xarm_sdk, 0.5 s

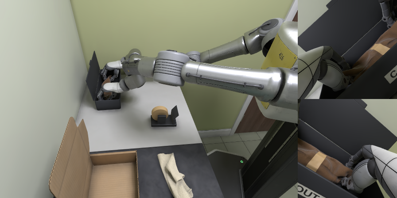R 913 -156 833, 35 14 -93, 86 33 38, 10, tips 17 38 133, 24 63 135, 6 66 135, -12 67 132. L 838 28 831, 34 14 -93, -91 -19 -37, 3, tips 18 -44 133, 24 -65 136, 7 -62 135, -11 -66 132. Base. Camera 420 674 1464, 20 -74 -65, -96 -27 1
right.set_servo_cartesian([912.7, -155.6, 832.8, 157.9, -0.2, 111.1])
right.set_gripper_position(83)
right.move_thumb(16.6, 38.4, 133.2)
right.move_index(23.5, 63.2, 135.2)
right.move_middle(6.3, 66.2, 135.1)
right.move_ring(-11.6, 66.9, 131.8)
left.set_servo_cartesian([838.0, 28.0, 830.7, -158.4, 3.8, -76.9])
left.set_gripper_position(25)
left.move_thumb(17.6, -44.3, 133.1)
left.move_index(23.5, -65.2, 135.7)
left.move_middle(7.0, -62.0, 135.0)
left.move_ring(-11.2, -66.1, 132.4)
base.move(0.0, 0.0, 0.0)

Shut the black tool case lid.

right.set_servo_cartesian([912.6, -155.6, 832.8, 157.9, -0.2, 111.1])
right.set_gripper_position(284)
right.move_thumb(14.6, 25.3, 134.1)
right.move_index(24.6, 76.2, 135.2)
right.move_middle(6.3, 76.0, 135.2)
right.move_ring(-11.6, 76.3, 130.8)
left.set_servo_cartesian([837.5, 28.2, 830.5, -158.4, 3.8, -76.9])
left.set_gripper_position(278)
left.move_thumb(14.3, -25.3, 134.2)
left.move_index(24.7, -76.4, 135.6)
left.move_middle(6.2, -75.8, 135.7)
left.move_ring(-11.2, -75.9, 131.2)
base.move(-0.1, 0.1, 0.0)
